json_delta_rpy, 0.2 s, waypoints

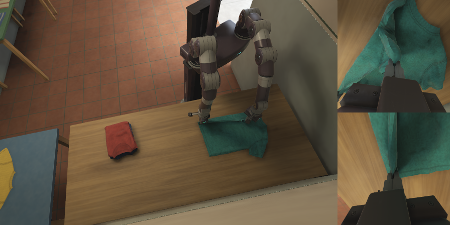R 297 -311 835, 0 0 -100, 92 -40 0, 5. L 487 -57 883, 0 0 -100, 100 9 0, 6. Base. Camera 641 -725 2073, -40 19 -90, 56 83 -7

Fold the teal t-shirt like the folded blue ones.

{"right": {"position": {"x": 3.7, "y": -1.4, "z": -6.2}, "rotation": {"roll": 0.2, "pitch": 0.2, "yaw": -0.4}, "grip": 0.07}, "left": {"position": {"x": 26.1, "y": -11.4, "z": -42.9}, "rotation": {"roll": -0.2, "pitch": -0.4, "yaw": 9.9}, "grip": 0.08}, "base": {"forward": 0.0, "left": 0.1, "turn_left": 0.0}}
